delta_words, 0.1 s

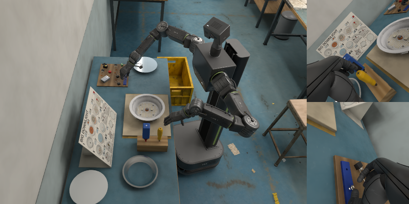R -159 1398 1530, -18 98 7, -68 -7 -73, 8, tips 14 25 90, 15 54 92, 5 37 62, -8 33 56, -18 33 50. L 179 1172 921, 0 100 0, 99 0 -15, 81, tips 13 10 103, 18 -89 104, 3 -90 105, -11 -90 102, -24 -88 86. Base. Camera 1410, 4 74 68, 100 -5 0

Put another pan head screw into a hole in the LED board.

R right 1 down 2 near 1 close 1t500500500m500500500r500500500l500500500 L right 0 B500500500
